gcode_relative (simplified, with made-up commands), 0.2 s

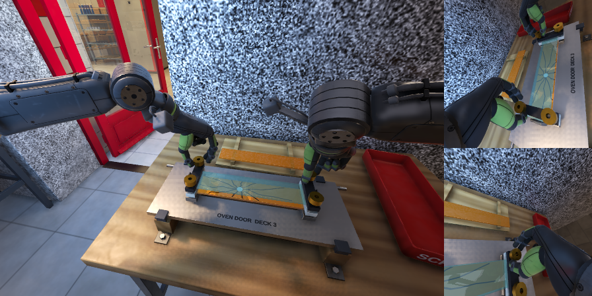R 441 -130 133, 0 1 -100, 85 -52 0, 29, tips 15 25 124, 24 69 125, 6 69 126, -10 40 65, -22 40 58. L 441 138 134, 0 1 -100, -66 75 1, 29, tips 15 -25 124, 23 -68 126, 7 -69 125, -10 -41 65, -22 -39 59. Base. Camera 107 17 429, 79 15 -59, 18 -98 0

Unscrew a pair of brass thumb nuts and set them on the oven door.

T1 G91 G1 X0.3 Y0.6 Z-0.4 A-0.1 B0.2 C-20.4 S28.4
T1 M100 (little) 0.7 0.0 1.1
T2 G91 G1 X0.9 Y1.2 Z-0.5 A-0.1 B0.1 C-20.4 S28.6
